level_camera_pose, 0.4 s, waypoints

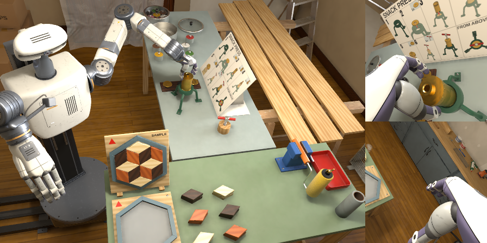R -289 750 435, 0 100 0, 68 0 -73, 96, tips 15 -12 123, 21 106 124, 4 106 125, -13 107 122, -28 104 102. L 124 1035 1248, 0 100 -1, -73 0 -68, 70, tips 15 -5 124, 24 -89 126, 6 -89 126, -10 -40 66, -21 -39 60. Base. Camera 2032, 7 75 66, 100 -9 0
R428688359500600500568500427096t500500500i500500500m500500500r500500500l500500500 L531759562500600499427500432070t500500500i500500500m500500500r500500500l500500500 B500500500

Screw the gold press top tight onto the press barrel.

R428688358500600500568500427096 L530759562500600500509500400069m500498500r500500499
